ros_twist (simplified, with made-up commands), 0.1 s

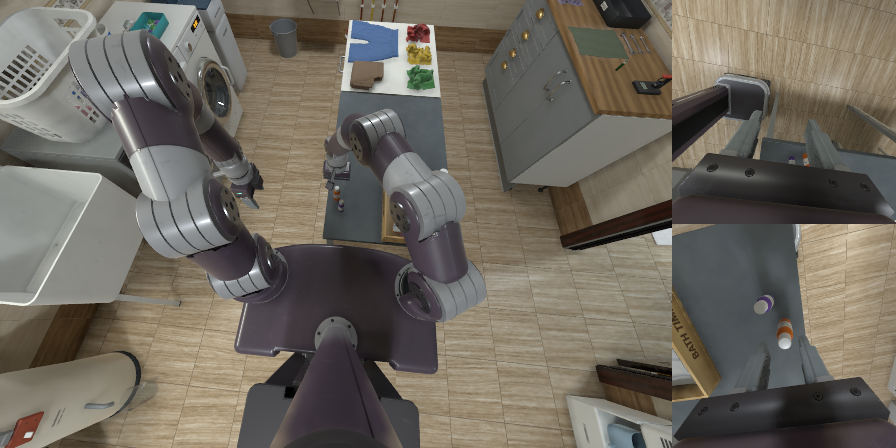R 463 46 938, -1 -1 -100, 0 100 -1, 41. L 325 303 1051, 0 0 -100, 100 -1 0, 60. Base. Camera -1 7 1712, 36 3 -93, 9 -100 0

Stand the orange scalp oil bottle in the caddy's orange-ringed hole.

right_twist: {linear: {x: -0.009, y: -0.004, z: -0.029}, angular: {x: 0.00, y: 0.00, z: 0.00}}
right_gripper: {position: 0.041}
left_twist: {linear: {x: 0.000, y: 0.000, z: 0.000}, angular: {x: 0.00, y: 0.00, z: 0.00}}
left_gripper: {position: 0.060}
cmd_vel: {linear: {x: 0.000, y: 0.000}, angular: {z: 0.00}}
